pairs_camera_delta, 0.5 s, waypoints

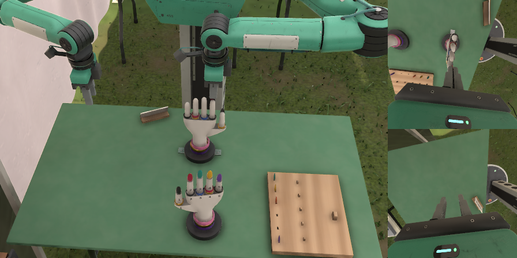R -303 -96 1352, 2 69 72, 7 -72 69, 31. L 54 -100 1284, 0 66 75, 8 -75 66, 1. Base. Camera 1094, -1 -70 -71

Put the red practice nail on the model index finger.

R: position x=+0 y=+0 z=+0 | L: position x=-1 y=+11 z=+11 grip=-1 | base forward=+0 left=+0 turn_left=+0.0
